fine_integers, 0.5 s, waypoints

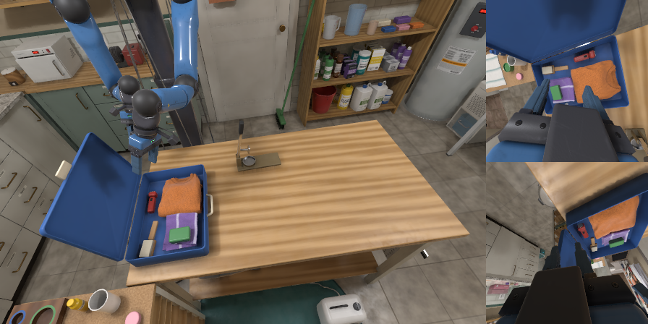R 417 -90 214, 46 -15 -88, 32 95 0, 31. L 643 10 292, 17 -38 -91, -85 42 -33, 66. Base. Camera 1174 319 837, -66 2 -75, 13 99 -8
41724,-8957,21391,4261,26095,-1080,3114,64265,982,29216,15385,-26052,6458,6622,0,0,0

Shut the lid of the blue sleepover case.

41101,-16490,22617,4835,25222,-1481,3114,66605,-7903,36300,18102,-22611,6981,7478,2,-15,0
